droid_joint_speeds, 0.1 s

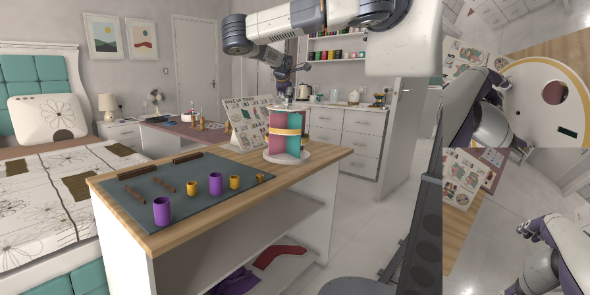R joints 107 96 -66 129 -86 92 -146, 370 -390 542, 0 0 -100, 100 0 0, 96, tips 15 -12 123, 21 106 124, 4 106 125, -13 107 122, -28 104 102. L joints 81 36 -100 107 65 -43 26, 507 20 243, -3 -2 -100, -58 81 0, 60, tips 15 4 124, 15 -97 126, 6 -45 63, -10 -43 56, -22 -42 51. Torso joints 858. Base. Camera -324 876 403, 82 -49 -29, -51 -86 -3

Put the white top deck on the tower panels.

[0.00, 0.01, 0.00, 0.00, 0.00, -0.01, -0.01, 0.00, 0.000, 0.000, 0.000, 0.000, 0.000, 0.000, 0.000, 0.000, 0.000, 0.000, 0.000, 0.000, 0.000, 0.000, 0.000, -0.04, -0.02, -0.01, -0.03, -0.05, 0.02, 0.02, 0.53, 0.000, 0.000, 0.000, 0.000, 0.000, 0.000, 0.000, 0.000, 0.000, 0.000, 0.000, 0.000, 0.000, 0.000, 0.000, 0.000, 0.000, 0.000, 0.00]
